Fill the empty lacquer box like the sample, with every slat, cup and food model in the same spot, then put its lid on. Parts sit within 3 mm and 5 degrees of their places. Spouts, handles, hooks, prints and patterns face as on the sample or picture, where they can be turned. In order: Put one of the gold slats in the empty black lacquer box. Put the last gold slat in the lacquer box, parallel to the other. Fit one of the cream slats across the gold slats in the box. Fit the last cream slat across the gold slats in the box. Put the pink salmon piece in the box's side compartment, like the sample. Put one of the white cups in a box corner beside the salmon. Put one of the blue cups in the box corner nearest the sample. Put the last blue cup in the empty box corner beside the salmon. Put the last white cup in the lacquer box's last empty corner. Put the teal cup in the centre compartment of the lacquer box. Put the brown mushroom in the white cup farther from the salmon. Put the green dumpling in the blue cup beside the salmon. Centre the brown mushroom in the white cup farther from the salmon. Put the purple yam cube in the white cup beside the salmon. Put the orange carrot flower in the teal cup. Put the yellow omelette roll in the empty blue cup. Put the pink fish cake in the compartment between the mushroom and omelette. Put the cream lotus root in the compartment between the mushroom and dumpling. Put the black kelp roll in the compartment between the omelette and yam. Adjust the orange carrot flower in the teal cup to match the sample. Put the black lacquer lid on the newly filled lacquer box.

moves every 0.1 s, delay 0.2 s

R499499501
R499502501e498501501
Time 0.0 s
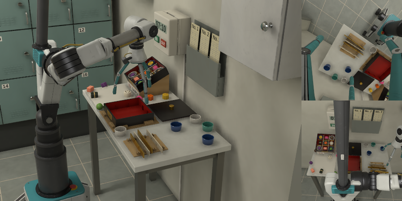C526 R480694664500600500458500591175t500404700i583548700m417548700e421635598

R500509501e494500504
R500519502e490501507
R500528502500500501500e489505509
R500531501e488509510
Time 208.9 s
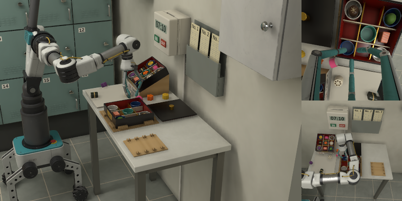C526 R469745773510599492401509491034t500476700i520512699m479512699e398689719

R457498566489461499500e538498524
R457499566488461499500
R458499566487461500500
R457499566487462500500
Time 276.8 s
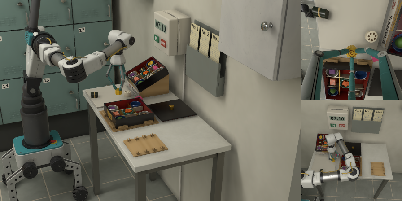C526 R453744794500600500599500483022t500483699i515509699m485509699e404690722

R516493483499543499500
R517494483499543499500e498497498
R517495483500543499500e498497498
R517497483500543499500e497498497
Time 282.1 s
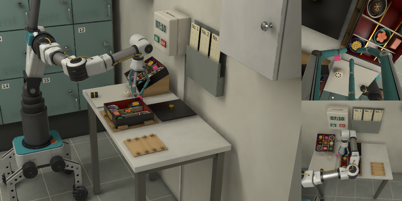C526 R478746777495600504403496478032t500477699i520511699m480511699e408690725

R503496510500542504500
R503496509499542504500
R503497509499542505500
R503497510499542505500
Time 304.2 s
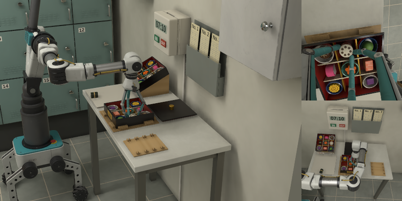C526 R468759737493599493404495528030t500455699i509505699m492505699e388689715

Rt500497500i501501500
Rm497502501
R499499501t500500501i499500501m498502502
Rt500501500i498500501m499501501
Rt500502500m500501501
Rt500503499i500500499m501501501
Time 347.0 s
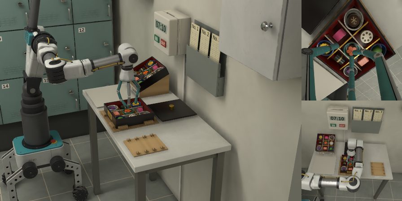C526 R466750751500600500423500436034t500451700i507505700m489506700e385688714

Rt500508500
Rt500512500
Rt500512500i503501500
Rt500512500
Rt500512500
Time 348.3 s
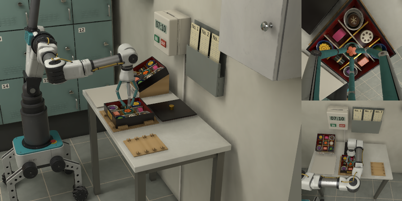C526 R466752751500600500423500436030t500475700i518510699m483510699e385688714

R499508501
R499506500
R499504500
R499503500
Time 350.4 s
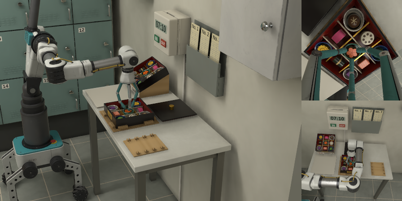C526 R467754751500600500423500436032t500477699i519511699m481511700e385688714

R496504501t500503499i495498499m505497499
R496506501499501500500t500501500i499500500m501499500
R497506501t500503500i496498499m504498499
R498505501t500500501i502501501m498501501
R499504501500501500500
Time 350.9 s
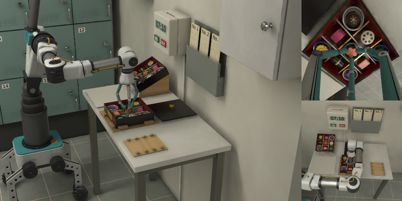C526 R466755751500600500423500436026t500479699i517510699m483509699e385688714

hold
Rt500499500m499501500
hold
Rm498501500
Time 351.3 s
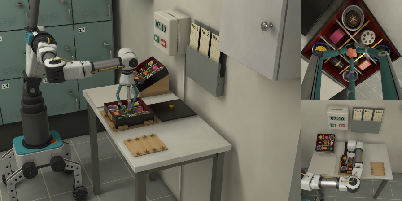C526 R466757751500600500422500437028t500479700i518511700m483510699e385688714

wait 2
Rt500505500i496497500m502498501
hold
Rt500501500i500499500m503498501
Rt500504499i494496498m505497499
Rt500509497i488493496m510494496
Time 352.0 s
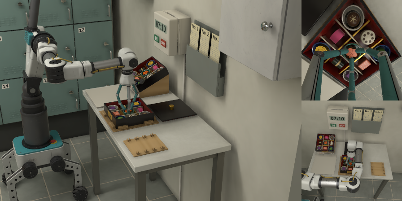C526 R466756751500600500422500437024t500483700i516509700m484510700e385688714

Rt500511497i486492495m513492495
Rt500511497i484492495m514492495
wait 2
R499499500
R499498500
R499497500
R498496500
hold
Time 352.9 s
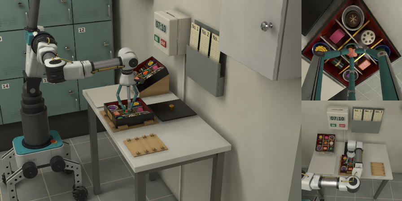C526 R466756751500600500422500437021t500484699i516509700m485509699e385688714

hold
R500497501
R501498500500499500500
hold
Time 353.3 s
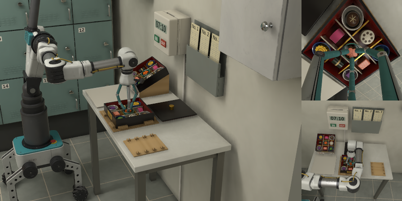C526 R466756751500600500422500437021t500485699i516509700m485510699e384688714

hold
hold
R499499501
R499500501
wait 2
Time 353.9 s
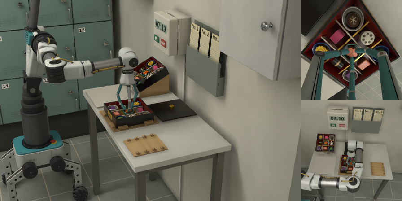C526 R467756750500600500423499436021t500485699i516509700m485510699e385688714

hold
Ri484491494
Rt500506498i489494496m509494497
Rt500499499i497499498m502498499
Rt500494500i502502499m497501500
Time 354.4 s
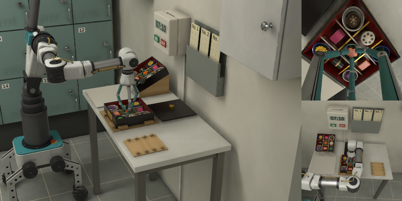C526 R467756751500600500423499436021t500485699i516509700m485510699e385688714

Rt500494501i503503500m496502500
hold
hold
hold
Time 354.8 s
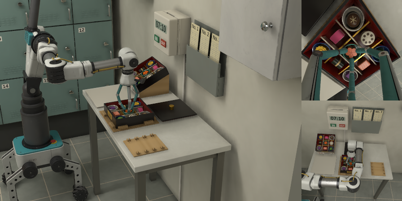C526 R467756751500600500423499436029t500479700i518511699m482511699e385688714

R499498501500495499500
R499498501500491499500
R499499501500491499500
R499501501
hold
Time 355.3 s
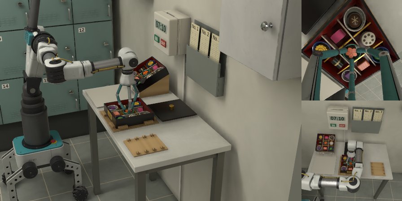C526 R467756751500600500427500431031t500478700i518511700m481511699e385688714

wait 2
Rt500503500i498498500m502499500
Rt500505500i496497500m504498500
Ri496497500
Rt500502499i498499499m501499499
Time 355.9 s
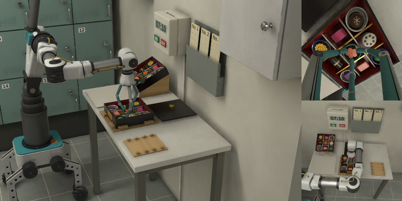C526 R467757751501600500429500430027t500481700i517510700m483510699e384688714

Rt500507498i492495497m507495498
Rt500509497i489493496m511494497
Rm510494497
hold
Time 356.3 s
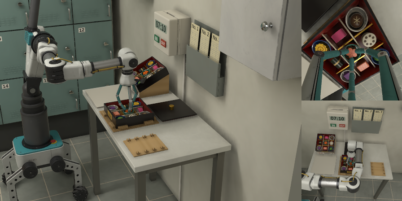C526 R467756751501600500429500430021t500484699i515509699m484509699e384688714

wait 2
R499498500
R499497500
hold
R499497501500503500500
R499497501500506500500
R499497501500509500500
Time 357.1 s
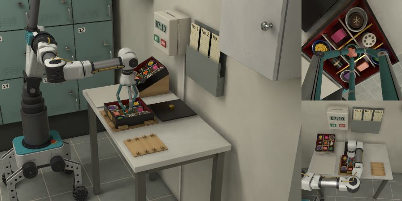C526 R467756751500600500429500430021t500484699i516508699m485509699e385688714

R498498501500509500500e501504500
R498499501500507500500
hold
R499500501
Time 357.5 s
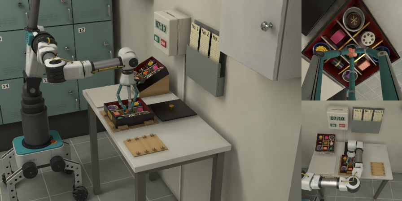C526 R467756751500600500423500436021t500484699i516508699m485509699e385688714

R499500501
hold
hold
hold
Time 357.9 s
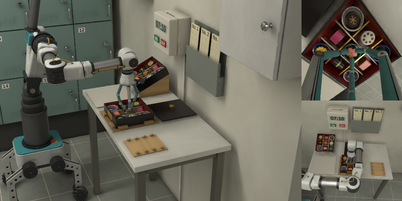C526 R467756751500600500422500438021t500484699i516508699m485509699e385688714

Rt500507498i490495497m508494497
Rt500502499i495498498m503497498
R499498500t500496500i501501500m498500500
Rt500495501i503503501m496502501
Rt500494501i504503501
Rt500497501
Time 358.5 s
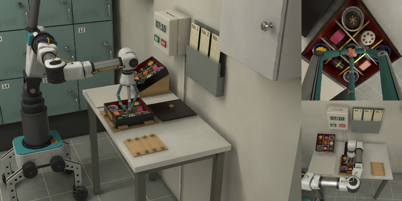C526 R467756751500600500422500438025t500481699i516509699m483509699e385688714

Rt500499500i501500500
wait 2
R499494501
R499489501500501500500
R499481501500504500500
R501475502500509500500
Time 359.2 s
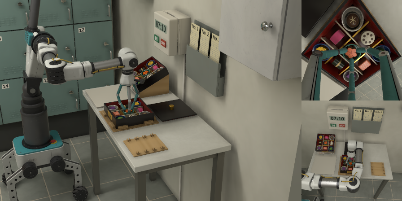C526 R467756751500600500422500438031t500478700i519511700m481511700e385688714

R502470502500519500500
R503468503500529500500
R504467503500536500500
R504466503500539500500
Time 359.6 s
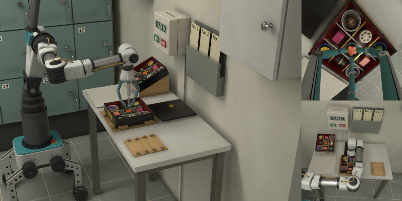C526 R467748751500600500414500448031t500478700i519511700m481511700e387688714

R504466503500541500500
R504468503500540500500
R503473502500532500500
R503480502500522500500
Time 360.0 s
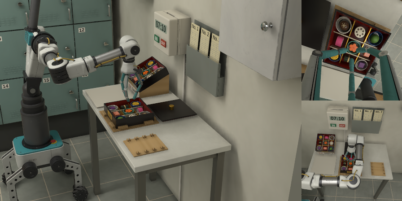C526 R469738752500600500401500489031t500478700i519511700m481511700e390688716

R502487502500512500500
hold
hold
hold
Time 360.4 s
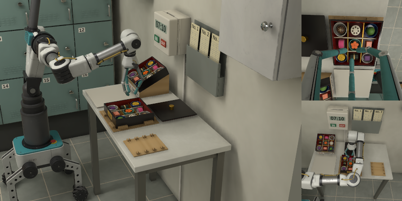C526 R470732752500600500401500512031t500478700i519511700m481511700e393688717

R498498500
hold
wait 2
R498493499500501500500
R496489497500503500500
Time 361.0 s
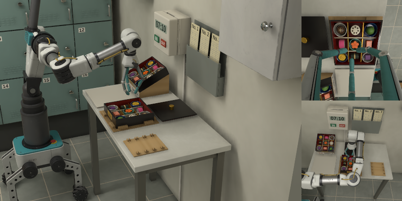C526 R470732752500600500401500514031t500478700i519511700m481511700e393688717

R493490490500512500500
R489495484500523500500
R487502481500533500500
R487507481500538500500e482501492
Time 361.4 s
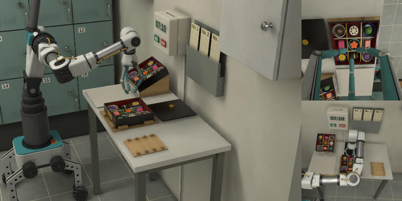C526 R469730750500600500402500521031t500478700i519511700m481511700e393688717

R488510483500540500500
R489512483500540500500
R489513484500541500500
R490514484499541500500
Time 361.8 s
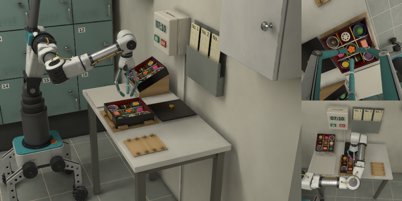C526 R465733744500600501422500562031t500478700i519511700m481511700e385688714

R490514484500541500500
R490514484500541500500
R489514485500541500500e486502496
R490514485500541500500
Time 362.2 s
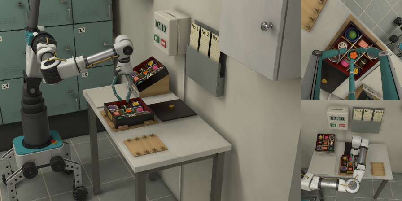C526 R463737739500600500452500588031t500478700i519511700m481511700e381687712

R490515486500540500500
R490516486500540500500
R490517487500540500500
R491518488500539500500
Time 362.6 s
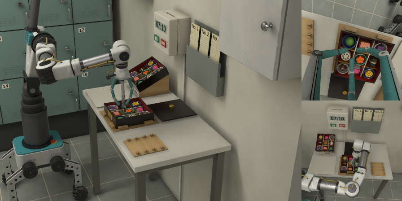C526 R460742734500600500495500600031t500478700i519511700m481511700e375688711

R493519491500530500500
R495517494500520500500
R497512497
hold
